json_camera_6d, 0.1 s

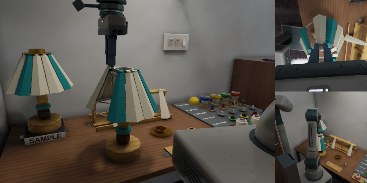R -80 -90 557, -5 97 25, -42 -25 87, 11. Base. Camera 1157, 2 -96 -26
{"arm": {"position": [-0.080, -0.090, 0.557], "rotation": [-0.906, 0.065, -0.419, -0.422, -0.246, 0.873], "gripper": 0.011}, "base": [0.000, 0.000, 0.000]}

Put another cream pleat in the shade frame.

{"arm": {"position": [-0.080, -0.088, 0.558], "rotation": [-0.906, 0.066, -0.419, -0.421, -0.246, 0.873], "gripper": 0.008}, "base": [0.000, 0.000, 0.000]}
